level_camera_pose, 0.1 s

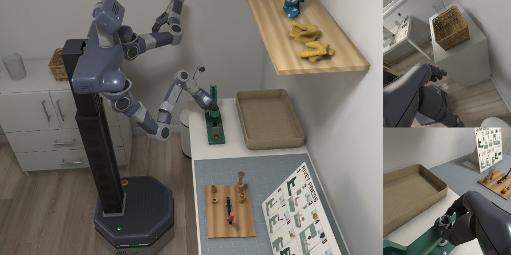R 80 1189 1538, 44 85 29, 55 1 -84, 10, tips 15 29 124, 15 63 125, 6 46 63, -10 43 55, -22 41 51. L -213 1072 2181, 5 99 13, 97 -7 22, 96, tips 15 12 123, 21 -106 124, 4 -106 125, -13 -107 122, -28 -104 102. Base. Camera 1359, -2 65 76, 100 3 0
R520797634544585529555501416010t500500500i500500500m500500500r500500500l500500500 L447768795505599513597493522096t500500500i500500500m500500500r500500500l500500500 B500500500

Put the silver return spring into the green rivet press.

R521797634544585529555501416000t501510497i502489497m500499501
